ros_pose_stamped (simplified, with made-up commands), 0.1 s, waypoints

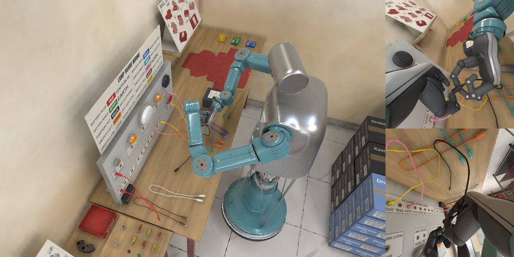R 474 29 207, 87 49 9, -29 65 -70, 1, tips 18 34 106, 19 56 109, 7 45 63. L 484 31 213, 0 0 -100, -50 87 0, 12, tips 17 -28 106, 17 -66 107, 6 -43 74. Base. Camera 155 975 1329, 20 -61 -77, -95 -32 0
right_pose: {position: {x: 0.4744, y: 0.0293, z: 0.2071}, orientation: {x: -0.409, y: 0.537, z: -0.099, w: 0.731}}
right_gripper: {position: 0.0013}
right_thumb: {thumb_x: 0.0178, thumb_y: 0.0338, thumb_z: 0.1063}
right_index: {index_x: 0.0188, index_y: 0.0556, index_z: 0.1089}
right_middle: {middle_x: 0.0066, middle_y: 0.0447, middle_z: 0.0630}
left_pose: {position: {x: 0.4845, y: 0.0310, z: 0.2130}, orientation: {x: -0.259, y: 0.966, z: -0.001, w: 0.002}}
left_gripper: {position: 0.0117}
left_thumb: {thumb_x: 0.0175, thumb_y: -0.0279, thumb_z: 0.1061}
left_index: {index_x: 0.0174, index_y: -0.0660, index_z: 0.1075}
left_middle: {middle_x: 0.0064, middle_y: -0.0432, middle_z: 0.0738}
base: {forward: 0.0000, left: 0.0000, turn_left: 0.000}

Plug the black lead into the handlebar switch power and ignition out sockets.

right_pose: {position: {x: 0.4634, y: 0.0214, z: 0.2051}, orientation: {x: -0.410, y: 0.540, z: -0.098, w: 0.729}}
right_gripper: {position: 0.0000}
right_thumb: {thumb_x: 0.0187, thumb_y: 0.0446, thumb_z: 0.1005}
right_index: {index_x: 0.0218, index_y: 0.0405, index_z: 0.0985}
left_pose: {position: {x: 0.4925, y: 0.0570, z: 0.2390}, orientation: {x: -0.259, y: 0.966, z: -0.001, w: 0.001}}
left_gripper: {position: 0.0115}
left_thumb: {thumb_x: 0.0174, thumb_y: -0.0277, thumb_z: 0.1059}
left_index: {index_x: 0.0191, index_y: -0.0658, index_z: 0.1074}
left_middle: {middle_x: 0.0063, middle_y: -0.0431, middle_z: 0.0739}
base: {forward: 0.0000, left: -0.0003, turn_left: 0.000}
